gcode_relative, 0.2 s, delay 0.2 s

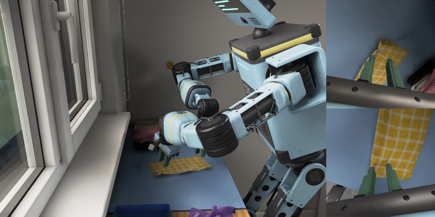R 309 -3 837, 14 0 -99, 64 -76 9, 23. L 466 73 837, 14 -34 -93, 55 -75 36, 25. Base. Camera 442 1195 1416, 2 -95 -30, -100 -1 -3

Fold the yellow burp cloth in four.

T1 G91 G1 X16.7 Y-7.8 Z-1.0 A1.4 B-0.2 C6.6 S26.5
T2 G91 G1 X1.1 Y-1.4 Z-0.7 A-1.2 B1.5 C6.1 S27.7
